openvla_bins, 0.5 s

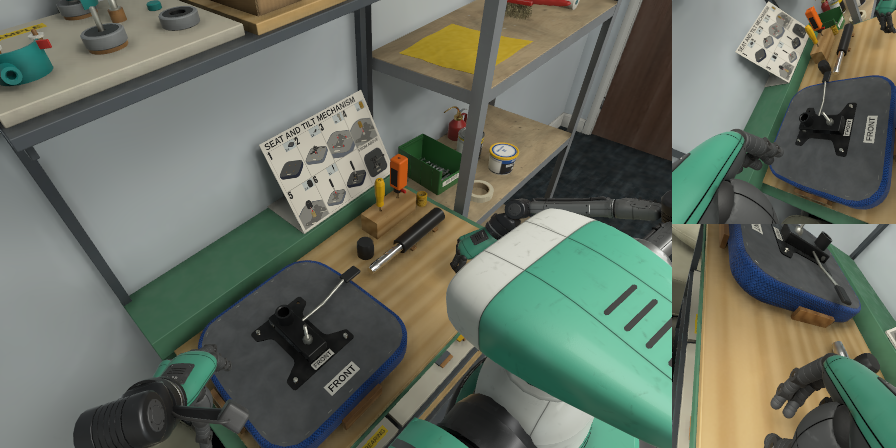R 364 131 1178, 8 72 69, -99 16 -5, 22, tips 15 28 125, 24 65 126, 6 65 126, -10 40 66, -21 39 59. L -176 259 629, 7 71 70, -2 70 -71, 96, tips 15 12 123, 21 -106 124, 4 -106 125, -13 -107 122, -28 -104 102. Base. Camera 1027, -8 -72 -69

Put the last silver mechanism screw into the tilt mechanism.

175 124 143 128 128 128 58 128 128 128 128 128 128 128 128 128 128 128 128 128 128 128 128 128 128 128 128 128 255 128 128 128 128 128 128 128 128 128 128 128 128 128 128 128 128 128 128
